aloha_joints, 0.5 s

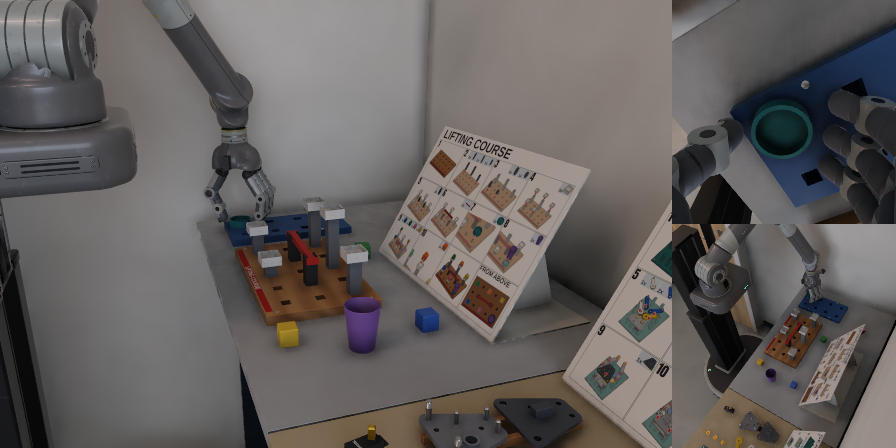R joints -77 56 -30 104 37 38 38, 385 419 843, 2 -1 -100, 86 -51 2, 66, tips 0 -46 176, 30 43 178, 0 43 178, -30 43 178. Torso joints 861. Base. Camera 165 -952 1282, 30 90 -32, 95 -32 -1
[-1.337, 0.984, -0.519, 1.808, 0.643, 0.664, 0.666, 0.43, 0.000, -0.046, 0.176, 0.030, 0.043, 0.178, 0.000, 0.043, 0.178, -0.030, 0.043, 0.178, 0.861, 0.000, 0.000, 0.000]

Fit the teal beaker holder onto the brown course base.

[-1.332, 0.991, -0.512, 1.806, 0.651, 0.654, 0.664, 0.36, 0.000, -0.042, 0.176, 0.030, 0.041, 0.178, 0.000, 0.041, 0.178, -0.030, 0.041, 0.178, 0.861, 0.000, 0.000, 0.000]
